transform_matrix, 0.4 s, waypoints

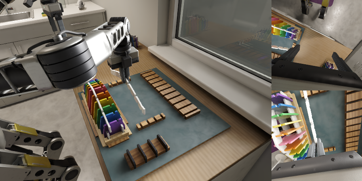R 489 -259 153, 0 0 -100, 98 -21 0, 5. L 391 104 294, 0 0 -100, 0 100 0, 110. Base. Camera 179 -728 528, 48 63 -61, 77 -64 -5
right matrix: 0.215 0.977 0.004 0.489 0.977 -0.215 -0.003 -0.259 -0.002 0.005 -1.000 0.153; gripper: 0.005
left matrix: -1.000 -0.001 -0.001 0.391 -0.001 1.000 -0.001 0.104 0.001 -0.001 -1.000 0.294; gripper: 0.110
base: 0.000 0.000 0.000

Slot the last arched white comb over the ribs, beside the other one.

right matrix: 0.223 0.975 -0.007 0.410 0.975 -0.223 0.002 -0.241 0.001 -0.007 -1.000 0.182; gripper: 0.000
